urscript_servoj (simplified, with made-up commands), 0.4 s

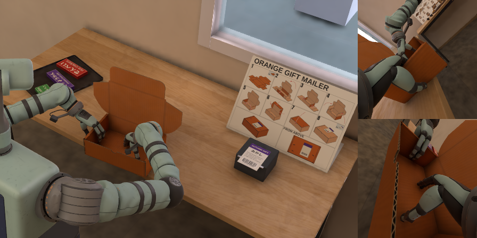R joints 62 33 -58 78 86 -57 1, 556 -29 13, 2 3 -100, 46 89 3, 81, tips 13 -8 103, 18 88 105, 3 88 106. L joints 41 33 -25 79 112 -80 -39, 526 117 27, 5 -29 -96, -14 95 -29, 26, tips 12 -20 104, 18 -60 105, 4 -57 105. Torso joints 234. Base. Camera -512 -821 1323, 66 38 -65, 54 -84 6
right: servoj([1.0768, 0.5773, -1.0041, 1.3602, 1.5033, -0.9952, 0.0095])
right: rq_move(0)
right: set_thumb([0.013, -0.008, 0.103])
right: set_index([0.018, 0.088, 0.105])
right: set_middle([0.003, 0.088, 0.106])
left: servoj([0.7197, 0.5842, -0.4296, 1.3830, 1.9529, -1.4033, -0.6876])
left: rq_move(173)
left: set_thumb([0.012, -0.020, 0.104])
left: set_index([0.018, -0.060, 0.105])
left: set_middle([0.004, -0.057, 0.105])
set_torso([0.234])
set_base([0.000, 0.000, 0.0000])

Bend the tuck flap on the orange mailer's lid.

right: servoj([1.0735, 0.5621, -1.0110, 1.3290, 1.5088, -0.9951, -0.0090])
right: rq_move(1)
right: set_thumb([0.013, -0.006, 0.103])
right: set_index([0.018, 0.089, 0.105])
right: set_middle([0.002, 0.093, 0.106])
left: servoj([0.7263, 0.5939, -0.4133, 1.3910, 1.9938, -1.4152, -0.6853])
left: rq_move(158)
left: set_thumb([0.012, -0.017, 0.105])
left: set_index([0.018, -0.061, 0.105])
left: set_middle([0.003, -0.061, 0.106])
set_base([0.000, 0.000, -0.0001])
